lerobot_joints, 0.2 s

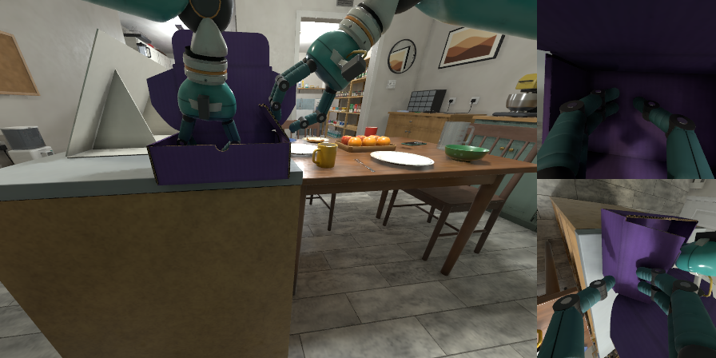R joints 73 64 -36 108 89 -68 -39, 543 -114 228, 29 58 -76, -15 82 56, 29, tips 0 -24 145, 12 21 145, -12 23 147. L joints 109 39 -82 93 -108 84 -14, 565 39 152, 36 11 -93, -4 -99 -13, 18, tips 0 18 144, 12 -18 147, -12 -18 147. Torso joints 429. Base. Camera 192 -16 251, 91 -16 -38, -17 -98 0
{"right_j1.pos": 73.4, "right_j2.pos": 64.1, "right_j3.pos": -36.3, "right_j4.pos": 107.8, "right_j5.pos": 89.3, "right_j6.pos": -67.5, "right_j7.pos": -38.9, "right_grip.pos": 23, "right_thumb_x.pos": 0.0, "right_thumb_y.pos": -24.3, "right_thumb_z.pos": 145.3, "right_index_x.pos": 11.5, "right_index_y.pos": 21.1, "right_index_z.pos": 145.5, "right_middle_x.pos": -11.5, "right_middle_y.pos": 23.1, "right_middle_z.pos": 146.9, "left_j1.pos": 108.9, "left_j2.pos": 39.2, "left_j3.pos": -81.9, "left_j4.pos": 93.0, "left_j5.pos": -108.4, "left_j6.pos": 84.2, "left_j7.pos": -14.2, "left_grip.pos": 15, "left_thumb_x.pos": 0.0, "left_thumb_y.pos": 17.5, "left_thumb_z.pos": 144.5, "left_index_x.pos": 11.5, "left_index_y.pos": -17.6, "left_index_z.pos": 146.6, "left_middle_x.pos": -11.5, "left_middle_y.pos": -18.3, "left_middle_z.pos": 146.8, "t1.pos": 429.2, "forward.pos": 0.0, "left.pos": 0.0, "turn_left.pos": 0.0}

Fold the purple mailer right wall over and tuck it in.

{"right_j1.pos": 78.7, "right_j2.pos": 61.1, "right_j3.pos": -41.7, "right_j4.pos": 108.8, "right_j5.pos": 81.8, "right_j6.pos": -72.4, "right_j7.pos": -31.1, "right_grip.pos": 24, "right_thumb_x.pos": 0.0, "right_thumb_y.pos": -23.9, "right_thumb_z.pos": 144.9, "right_index_x.pos": 11.5, "right_index_y.pos": 24.1, "right_index_z.pos": 147.5, "right_middle_x.pos": -11.5, "right_middle_y.pos": 24.0, "right_middle_z.pos": 146.5, "left_j1.pos": 108.0, "left_j2.pos": 38.5, "left_j3.pos": -82.9, "left_j4.pos": 92.1, "left_j5.pos": -108.9, "left_j6.pos": 83.6, "left_j7.pos": -14.5, "left_grip.pos": 31, "left_thumb_x.pos": 0.0, "left_thumb_y.pos": 35.6, "left_thumb_z.pos": 149.4, "left_index_x.pos": 11.5, "left_index_y.pos": -18.4, "left_index_z.pos": 146.8, "left_middle_x.pos": -11.5, "left_middle_y.pos": -22.6, "left_middle_z.pos": 148.7, "t1.pos": 428.0, "forward.pos": 0.0, "left.pos": 0.1, "turn_left.pos": 0.0}
